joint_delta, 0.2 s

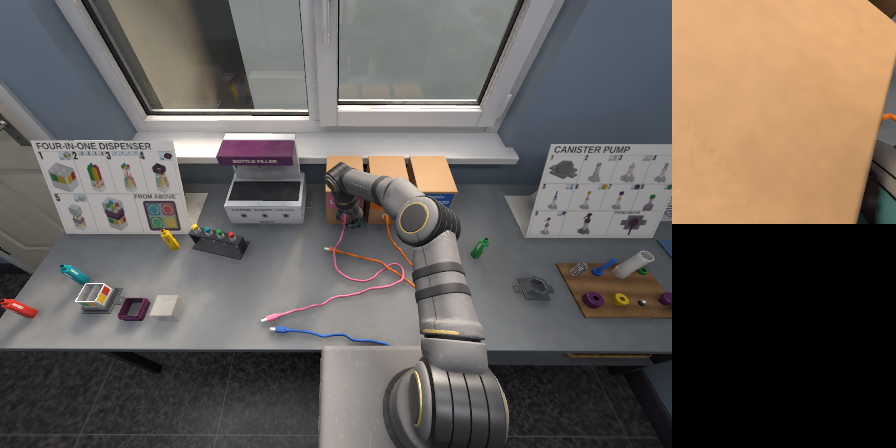R joints 6 73 44 59 -59 70 144, 592 132 49, 17 42 -89, -17 -88 -44, 31, tips 13 18 104, 20 61 105, 5 61 105. Torso joints 587. Base. Head 0 52. Camera 15 159 772, 61 0 -79, 0 -100 0

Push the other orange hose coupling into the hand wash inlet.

R546450523593491495529499t500500500i500500500m500500500
